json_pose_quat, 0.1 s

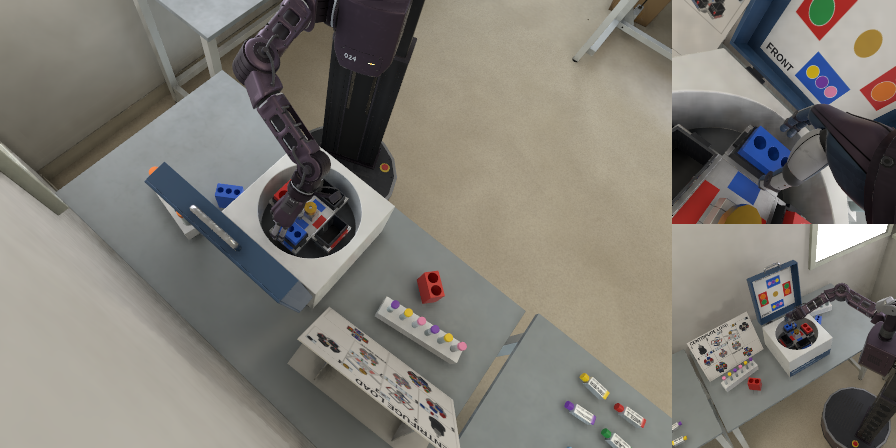R 624 -23 935, 0 -1 -100, 93 -36 0, 64, tips 13 0 105, 20 76 105, 5 76 105, -8 35 50, -18 34 45. Base. Camera 997 127 1932, -39 -4 -92, -31 95 10
{"arm": {"position": [0.624, -0.023, 0.935], "rotation": [0.005, 0.823, 0.568, -0.004], "gripper": 0.064, "thumb": [0.013, 0.000, 0.105], "index": [0.020, 0.076, 0.105], "middle": [0.005, 0.076, 0.105], "ring": [-0.008, 0.035, 0.050], "little": [-0.018, 0.034, 0.045]}, "base": [0.000, 0.000, 0.000]}

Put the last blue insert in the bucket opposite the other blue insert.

{"arm": {"position": [0.611, -0.042, 0.951], "rotation": [0.004, 0.812, 0.584, -0.004], "thumb": [0.012, 0.001, 0.105], "index": [0.020, 0.078, 0.105], "middle": [0.005, 0.078, 0.105], "ring": [-0.008, 0.034, 0.053], "little": [-0.018, 0.034, 0.047]}}
